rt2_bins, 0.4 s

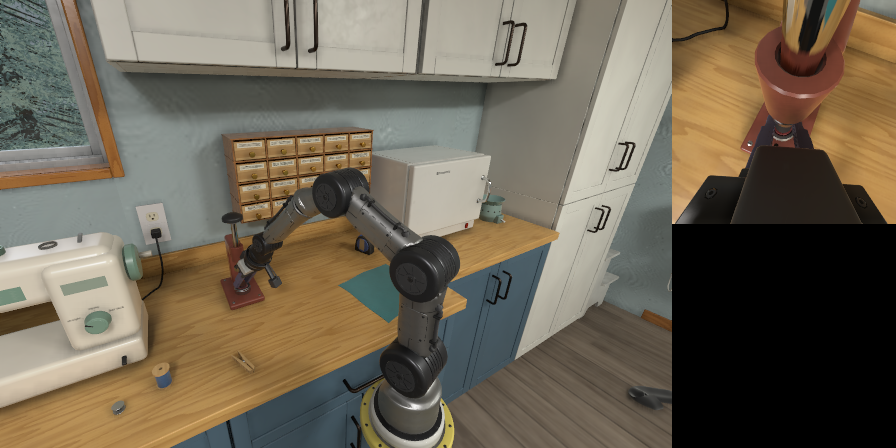R 500 -247 51, 57 -28 -77, -44 -90 0, 24. Camera 25 411 563, 25 -89 -39, -96 -27 0

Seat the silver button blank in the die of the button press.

0 128 128 127 128 128 128 197
